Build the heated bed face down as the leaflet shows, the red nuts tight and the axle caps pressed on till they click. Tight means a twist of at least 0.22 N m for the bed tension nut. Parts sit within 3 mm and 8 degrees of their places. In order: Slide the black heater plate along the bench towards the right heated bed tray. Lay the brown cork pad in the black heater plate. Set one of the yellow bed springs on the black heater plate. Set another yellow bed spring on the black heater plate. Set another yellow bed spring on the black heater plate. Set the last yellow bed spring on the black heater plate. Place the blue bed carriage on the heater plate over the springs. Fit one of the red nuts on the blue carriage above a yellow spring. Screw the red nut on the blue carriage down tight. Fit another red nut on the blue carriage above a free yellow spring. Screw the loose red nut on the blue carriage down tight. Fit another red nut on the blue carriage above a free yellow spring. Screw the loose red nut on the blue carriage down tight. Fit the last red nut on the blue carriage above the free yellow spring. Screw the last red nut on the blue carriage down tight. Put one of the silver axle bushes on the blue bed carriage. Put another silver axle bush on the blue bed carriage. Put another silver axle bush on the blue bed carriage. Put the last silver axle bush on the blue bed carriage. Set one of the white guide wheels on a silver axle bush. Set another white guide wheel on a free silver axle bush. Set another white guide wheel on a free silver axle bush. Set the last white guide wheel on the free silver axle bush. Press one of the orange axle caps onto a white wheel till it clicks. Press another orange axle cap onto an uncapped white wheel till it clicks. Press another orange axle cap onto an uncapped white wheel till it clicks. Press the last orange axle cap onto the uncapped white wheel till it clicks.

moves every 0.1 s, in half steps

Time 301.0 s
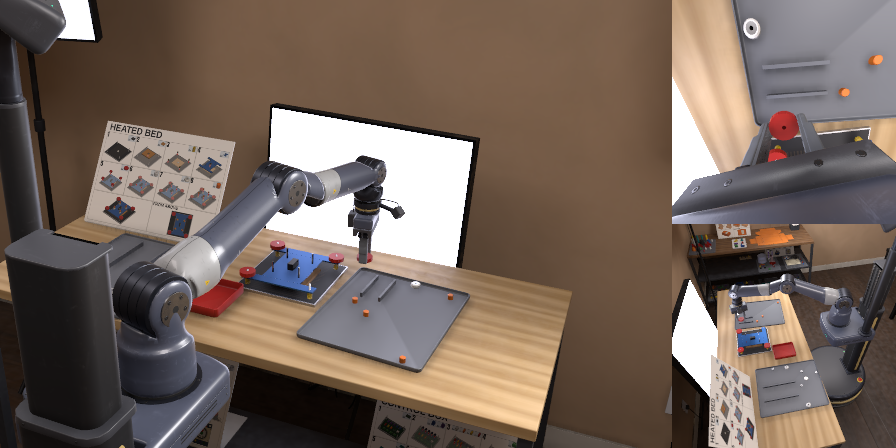C525 R528727692501600500479500402039e477656627

R479460483500470500500
R477482481500464500500
R477492483500464500500
R477498483500464500500
R477498481500464500500
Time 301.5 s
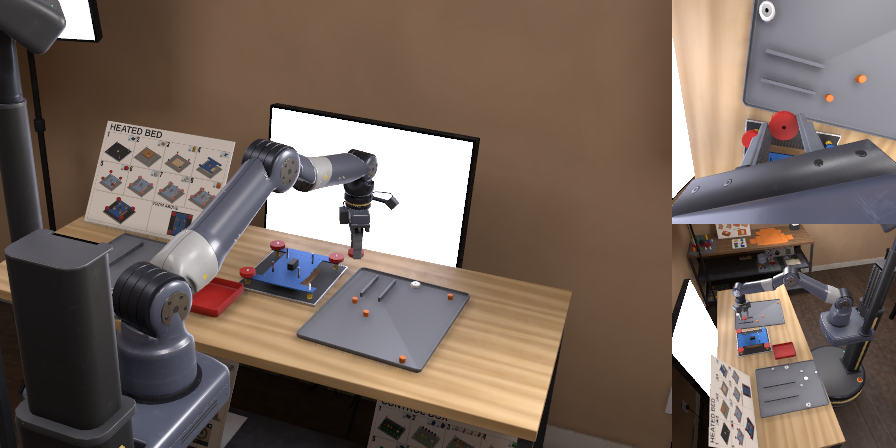C525 R522724688501600500512500401039e473643623

R477498481500464500500
R477498481500464500500
R475498481500464500500
R477498483500464502500
R477498483500464502500
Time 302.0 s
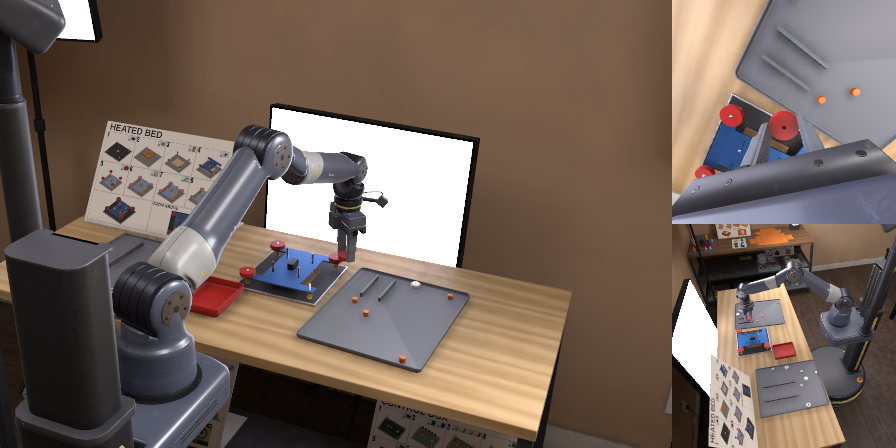C525 R516724683500600500542500409039e469634620

R477498481500464500500
R475498481500464500500
R475498483500464500500
R477498483500464500500
R477498481500464500500
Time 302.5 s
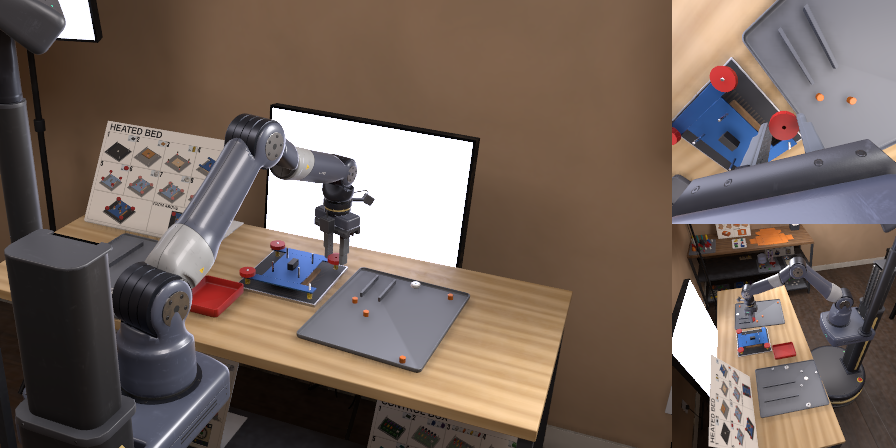C525 R510724678500600500573500431039e466628617

R477498481500464500500
R477498483500464500500
R477498483500464500500
R477498481500464500500
R477498481500464500500
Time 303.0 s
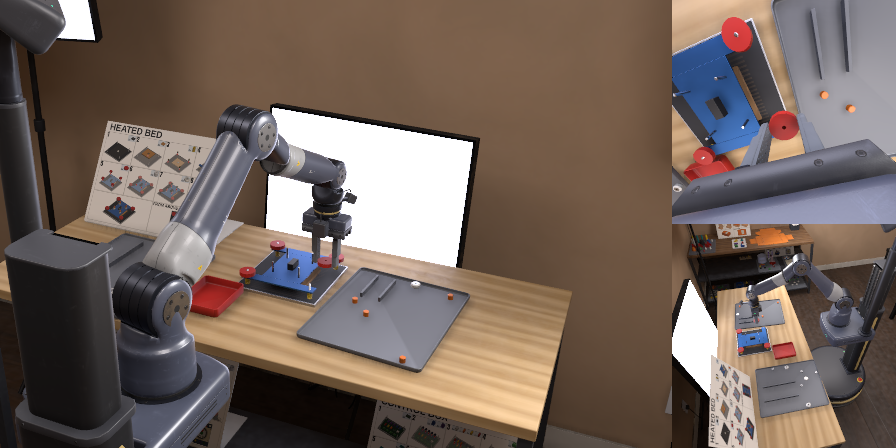C525 R504724674500600500590500457039e462623614

R475498481500464500500
R475498483500464500500
R477498483500464500500
R477498481500464500500
R477500481500466500500
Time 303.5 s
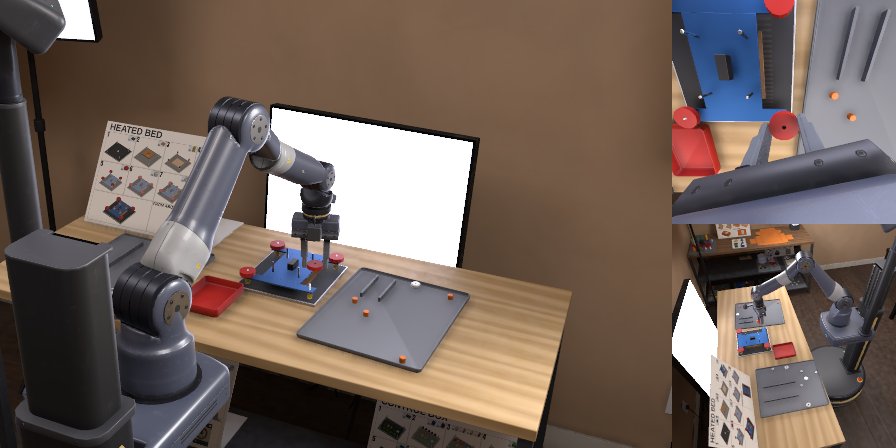C525 R497724669500600501600500494039e459618611

R481514485500472500500
R489526489500480500500
R492530494500488502500
R496524496
R500512496500500500500
